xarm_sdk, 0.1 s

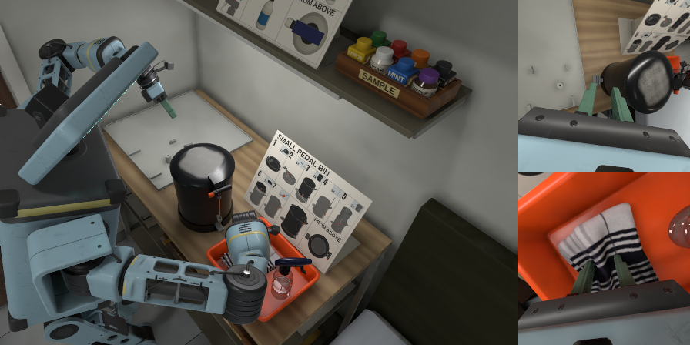R 481 -189 24, 17 1 -99, -4 -100 -2, 37. L 400 286 314, 37 -31 -87, -13 -95 29, 28. Base. Camera 123 -787 1137, 36 60 -72, 88 -47 5
right.set_servo_cartesian([481.0, -188.7, 24.4, -178.7, -9.8, -2.5])
right.set_gripper_position(287)
left.set_servo_cartesian([400.4, 286.4, 313.8, 161.7, -23.3, -0.2])
left.set_gripper_position(213)
base.move(0.0, 0.0, 0.0)

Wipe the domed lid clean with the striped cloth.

right.set_servo_cartesian([480.3, -189.0, 22.4, -179.2, -9.7, -2.4])
right.set_gripper_position(224)
left.set_servo_cartesian([400.7, 286.2, 313.8, 161.7, -23.3, -0.2])
base.move(-0.1, 0.0, 0.0)
